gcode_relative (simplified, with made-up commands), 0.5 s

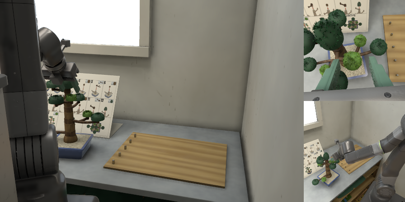R 472 48 287, 61 -9 -79, -14 -99 0, 49. Base. Camera -518 -308 555, 95 5 -29, 6 -100 2

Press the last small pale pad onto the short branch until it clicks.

G91 G1 X-23.7 Y-72.8 Z28.6 A0.1 B-0.2 C0.1 S69.5
